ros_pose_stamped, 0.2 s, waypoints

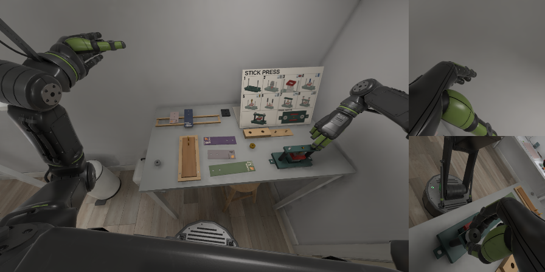R 468 -425 124, 0 0 -100, -67 74 0, 19, tips 14 28 124, 23 62 126, 6 62 125, -10 40 63, -21 39 57. L 492 299 457, 85 -53 -5, -53 -85 4, 96, tips 15 12 123, 21 -106 124, 4 -106 125, -13 -107 122, -28 -104 102. Base. Camera 100 6 577, 63 6 -78, 10 -100 0
right_pose: {position: {x: 0.4685, y: -0.4254, z: 0.1241}, orientation: {x: 0.358, y: -0.934, z: 0.002, w: 0.001}}
right_gripper: {position: 0.0195}
right_thumb: {thumb_x: 0.0144, thumb_y: 0.0277, thumb_z: 0.1243}
right_index: {index_x: 0.0234, index_y: 0.0624, index_z: 0.1255}
right_middle: {middle_x: 0.0059, middle_y: 0.0621, middle_z: 0.1254}
right_ring: {ring_x: -0.0096, ring_y: 0.0398, ring_z: 0.0633}
right_little: {little_x: -0.0211, little_y: 0.0389, little_z: 0.0570}
left_pose: {position: {x: 0.4922, y: 0.2985, z: 0.4572}, orientation: {x: 0.699, y: -0.187, z: 0.659, w: 0.204}}
left_gripper: {position: 0.0960}
left_thumb: {thumb_x: 0.0150, thumb_y: 0.0120, thumb_z: 0.1231}
left_index: {index_x: 0.0211, index_y: -0.1056, index_z: 0.1242}
left_middle: {middle_x: 0.0040, middle_y: -0.1062, middle_z: 0.1253}
left_ring: {ring_x: -0.0126, ring_y: -0.1069, ring_z: 0.1215}
left_little: {little_x: -0.0282, little_y: -0.1044, little_z: 0.1022}
base: {forward: 0.0000, left: 0.0000, turn_left: 0.000}

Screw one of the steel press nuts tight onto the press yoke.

right_pose: {position: {x: 0.4687, y: -0.4250, z: 0.1243}, orientation: {x: 0.277, y: -0.961, z: 0.002, w: 0.002}}
right_gripper: {position: 0.0049}
right_thumb: {thumb_x: 0.0167, thumb_y: 0.0490, thumb_z: 0.1178}
right_index: {index_x: 0.0225, index_y: 0.0514, index_z: 0.1225}
right_middle: {middle_x: 0.0055, middle_y: 0.0525, middle_z: 0.1218}
right_ring: {ring_x: -0.0096, ring_y: 0.0398, ring_z: 0.0603}
right_little: {little_x: -0.0201, little_y: 0.0394, little_z: 0.0549}
left_pose: {position: {x: 0.4919, y: 0.2988, z: 0.4573}, orientation: {x: 0.699, y: -0.187, z: 0.659, w: 0.204}}
base: {forward: 0.0000, left: 0.0001, turn_left: 0.000}
